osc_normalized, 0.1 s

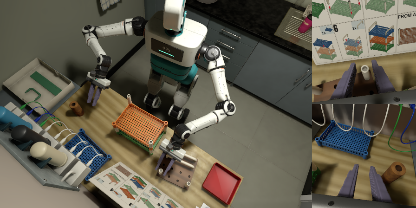R 575 -261 187, 70 -4 -71, -4 -100 1, 28. L 701 271 107, 70 -5 -71, -8 -100 0, 40. Base. Camera 862 312 1163, -42 -22 -88, -48 88 1

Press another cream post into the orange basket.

[0.000, 0.000, 0.000, 0.000, 0.000, 0.000, 0.56, 0.024, -0.001, -0.073, 0.000, 0.000, 0.000, 0.38, 0.000, 0.000, 0.000]
